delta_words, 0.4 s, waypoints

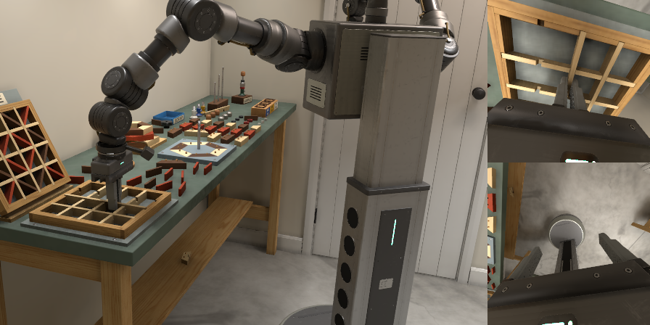R 402 203 1888, 0 100 0, 94 0 33, 110. L -287 473 1116, 1 100 3, -29 3 -96, 7. Base. Camera 505, 1 30 95, 100 -5 0

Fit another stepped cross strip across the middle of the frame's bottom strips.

R left 1 L down 11 tipnear 1 close 7 B500500500
